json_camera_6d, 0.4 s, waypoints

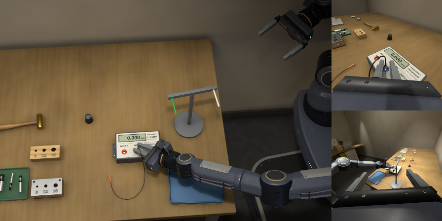R 359 -219 1528, -79 60 -9, -59 -72 37, 110. L -100 139 1699, -77 -22 60, 56 -68 47, 17. Camera 2423, 1 -48 -88
{"right": {"position": [0.359, -0.219, 1.528], "rotation": [-0.164, -0.347, -0.923, -0.589, -0.717, 0.374], "gripper": 0.110}, "left": {"position": [-0.100, 0.139, 1.699], "rotation": [-0.307, -0.696, -0.649, 0.561, -0.684, 0.467], "gripper": 0.017}}

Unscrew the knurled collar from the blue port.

{"right": {"position": [0.359, -0.219, 1.528], "rotation": [-0.163, -0.347, -0.924, -0.588, -0.717, 0.373], "gripper": 0.110}, "left": {"position": [-0.100, 0.142, 1.697], "rotation": [-0.184, -0.782, -0.596, 0.750, -0.503, 0.430], "gripper": 0.000}}
